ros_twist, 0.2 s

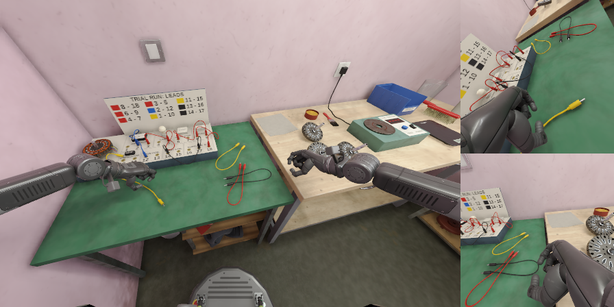R 460 -230 989, 3 67 -74, 100 -4 0, 11, tips 18 28 106, 17 66 108, 7 43 75, -10 40 66, -21 39 60. L 435 353 914, 0 5 -100, -77 64 3, 11, tips 18 -29 106, 17 -66 108, 7 -44 74, -10 -40 66, -22 -39 60. Base. Head 0 45. Camera 74 0 1459, 70 0 -71, 0 -100 0

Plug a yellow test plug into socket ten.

right_twist: {linear: {x: 0.000, y: 0.000, z: 0.000}, angular: {x: 0.00, y: 0.00, z: 0.00}}
right_gripper: {position: 0.012}
right_thumb: {thumb_x: 0.000, thumb_y: 0.000, thumb_z: 0.000}
right_index: {index_x: 0.000, index_y: 0.000, index_z: 0.000}
right_middle: {middle_x: 0.000, middle_y: 0.000, middle_z: 0.000}
right_ring: {ring_x: 0.000, ring_y: 0.000, ring_z: 0.000}
right_little: {little_x: 0.000, little_y: 0.000, little_z: 0.000}
left_twist: {linear: {x: -0.102, y: -0.129, z: -0.068}, angular: {x: -0.80, y: 0.62, z: -0.04}}
left_gripper: {position: 0.012}
left_thumb: {thumb_x: 0.000, thumb_y: 0.000, thumb_z: 0.000}
left_index: {index_x: 0.000, index_y: 0.000, index_z: 0.000}
left_middle: {middle_x: 0.000, middle_y: 0.000, middle_z: 0.000}
left_ring: {ring_x: 0.000, ring_y: 0.000, ring_z: 0.000}
left_little: {little_x: 0.000, little_y: 0.000, little_z: 0.000}
cmd_vel: {linear: {x: 0.000, y: 0.000}, angular: {z: 0.00}}
head: {pan: 0.00, tilt: 0.00}
